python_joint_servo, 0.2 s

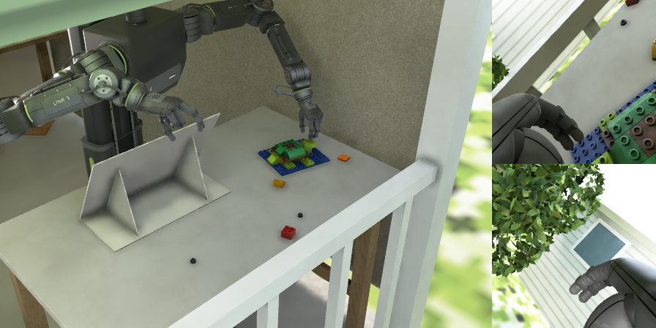R joints 127 98 -103 128 79 -48 23, 468 -341 415, 48 13 -87, 84 22 50, 69, tips 13 -1 104, 20 80 105, 5 80 105, -8 34 55, -18 33 50. L joints 91 75 -123 107 73 -22 12, 474 319 84, 0 -3 -100, -88 48 -2, 37, tips 13 -14 104, 20 -64 105, 5 -64 105, -8 -34 54, -18 -33 47. Torso joints 762. Base. Camera 1178 -1262 1077, -43 72 -55, 86 51 0
right.servo_j([2.209, 1.713, -1.791, 2.236, 1.373, -0.835, 0.395])
right.gripper.move(0.069)
right.move_thumb(0.013, -0.001, 0.104)
right.move_index(0.020, 0.080, 0.105)
right.move_middle(0.005, 0.080, 0.105)
right.move_ring(-0.008, 0.034, 0.055)
right.move_little(-0.018, 0.033, 0.050)
left.servo_j([1.592, 1.316, -2.141, 1.875, 1.279, -0.386, 0.210])
left.gripper.move(0.037)
left.move_thumb(0.013, -0.014, 0.104)
left.move_index(0.020, -0.064, 0.105)
left.move_middle(0.005, -0.064, 0.105)
left.move_ring(-0.008, -0.034, 0.054)
left.move_little(-0.018, -0.033, 0.047)
torso.move(0.762)
base.move(0.000, 0.000, 0.000)

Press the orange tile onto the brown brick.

right.move_middle(0.005, 0.081, 0.106)
left.servo_j([1.592, 1.316, -2.141, 1.875, 1.283, -0.384, 0.206])
left.move_thumb(0.013, -0.015, 0.104)
left.move_ring(-0.008, -0.034, 0.055)
left.move_little(-0.017, -0.033, 0.048)
